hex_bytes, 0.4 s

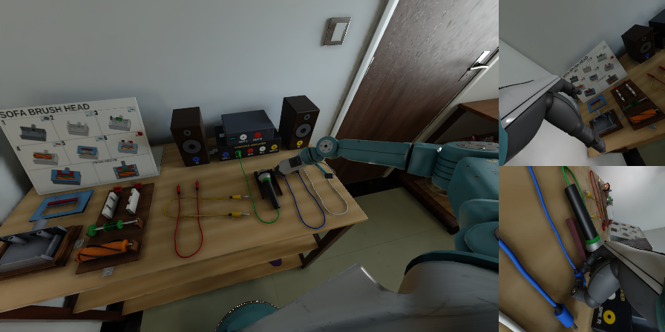R 134 528 456, -14 88 46, -96 -1 -27, 3, tips 18 33 107, 19 58 107, 6 43 67. L -478 112 74, 0 100 0, 39 0 -92, 96, tips 15 12 123, 21 -106 124, 4 -106 125. Base. Head -23 47. Camera 531, 0 73 68, 100 0 0

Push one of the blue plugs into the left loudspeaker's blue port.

7678177167E87F4816FF78008008008008008008008017E3800800800800800800000800800800800800800800800800800800800800800
